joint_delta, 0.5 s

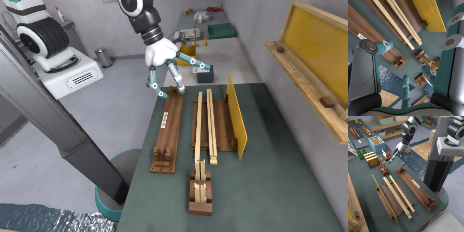R joints 62 11 125 -5 28 86, 283 -434 1155, 11 -27 -96, -81 -58 8, 89, tips 0 -58 147, 113 -37 129, 29 40 147, -29 40 147, -113 -37 129. Torso joints 850. Base. Camera 4 -782 1445, 42 58 -69, 72 -68 -13

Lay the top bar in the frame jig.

R474558453534496282462t500518500i500501500m489485500r511485500l501500500 B500500500
